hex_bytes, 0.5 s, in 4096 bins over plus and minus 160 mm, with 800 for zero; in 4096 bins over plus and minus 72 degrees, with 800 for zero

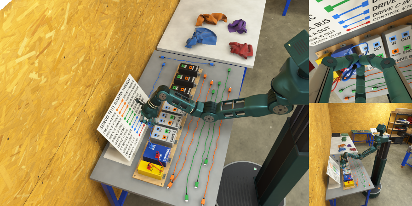R -94 1345 934, -7 100 2, 94 6 33, 6, tips 0 -13 151, 5 3 148, -13 8 152. Base. Camera 1556, -4 78 62, 100 5 0

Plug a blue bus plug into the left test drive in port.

84B5A25A77B494E7DDF7D8008237E37DB7E77DB8247DB7DD800800800
